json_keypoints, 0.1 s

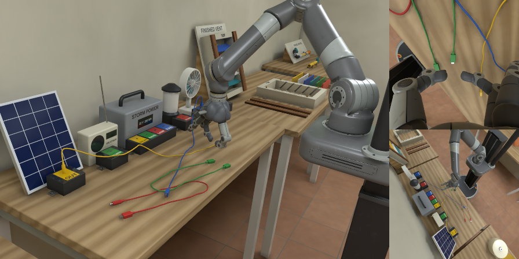R 482 96 83, 1 -8 -100, 89 -45 5, 28, tips 0 -27 158, 30 122 159, 0 24 160, -30 125 157. Base. Camera -93 1257 646, 46 -81 -37, -85 -52 9
{"arm": {"points": [480.8, 105.7, 202.7, 461.0, 106.2, 82.0, 503.6, 84.9, 84.3], "thumb": [0.0, -26.7, 158.0], "index": [30.3, 122.3, 159.2], "middle": [0.0, 24.4, 160.1], "ring": [-30.3, 124.7, 157.0]}, "base": [0.0, 0.0, 0.000]}

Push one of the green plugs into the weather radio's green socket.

{"arm": {"points": [477.4, 99.0, 178.1, 458.4, 99.4, 57.3, 500.6, 78.2, 59.8], "thumb": [0.0, -26.6, 158.1], "index": [30.3, 124.9, 156.7], "middle": [0.0, 23.9, 160.0], "ring": [-30.3, 124.7, 157.2]}}
